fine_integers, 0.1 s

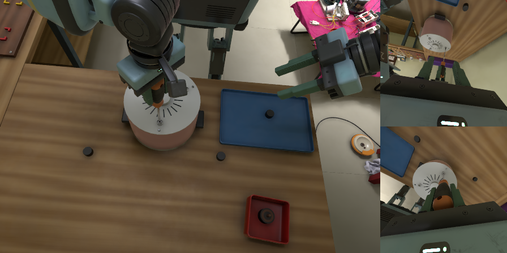R 455 -89 284, 1 1 -100, 74 -67 0, 33. L 425 166 323, 1 -71 -71, 100 1 1, 46. Base. Camera 718 -31 730, -40 4 -92, -7 100 7
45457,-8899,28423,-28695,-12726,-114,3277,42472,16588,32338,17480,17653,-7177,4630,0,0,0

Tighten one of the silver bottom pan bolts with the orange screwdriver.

45372,-8872,28126,-30896,-5468,11,0,42492,16592,32349,17491,17642,-7191,4630,-1,-21,0
